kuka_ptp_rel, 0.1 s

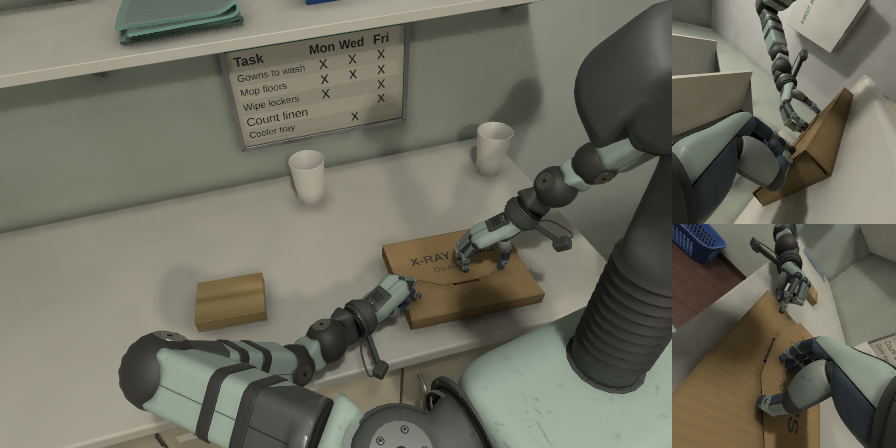R joints 152 28 1 132 -12 -10 -77, 389 -156 45, 0 1 -100, 42 91 1, 53, tips 13 6 105, 18 72 105, 3 72 105, -10 73 102. L joints 95 46 38 124 -39 -4 -113, 389 -7 35, 21 -73 -65, -17 63 -76, 0, tips 18 -37 67, 14 -43 105, 5 -36 62, -8 -33 55. Torso joints 711. Base. Camera -82 313 737, 69 -26 -67, -41 -91 -7

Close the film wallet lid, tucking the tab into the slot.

R: PTP_REL {A1 -0.40, A2 -0.02, A3 0.08, A4 -0.04, A5 -0.07, A6 0.29, A7 -0.13}
R: GRIP(53.4)
